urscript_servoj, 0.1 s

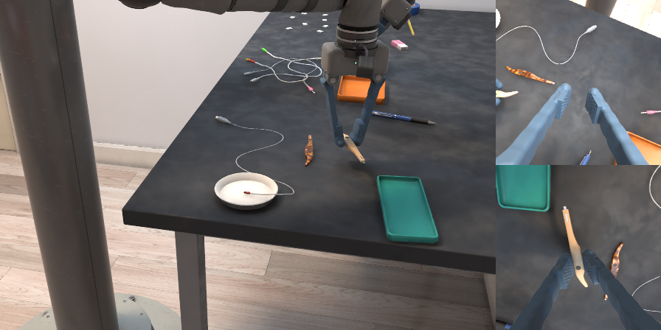R joints 72 -8 -83 45 102 -100 137, 607 83 51, 1 0 -100, -80 -60 0, 13. L joints 74 33 -81 59 158 -132 106, 530 220 129, -53 -31 -79, -50 87 0, 22. Camera 870 -792 487, -40 78 -48, 89 46 0
servoj([1.2547, -0.1361, -1.4555, 0.7800, 1.7736, -1.7502, 2.3849]) # right
rq_move(228) # right
servoj([1.2880, 0.5738, -1.4075, 1.0371, 2.7586, -2.2991, 1.8576]) # left
rq_move(209) # left

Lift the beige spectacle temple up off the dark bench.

servoj([1.2610, -0.0593, -1.4423, 0.9384, 1.8137, -1.8213, 2.2881]) # right
rq_move(255) # right
servoj([1.2836, 0.5323, -1.4063, 1.0380, 2.7346, -2.2613, 1.8702]) # left
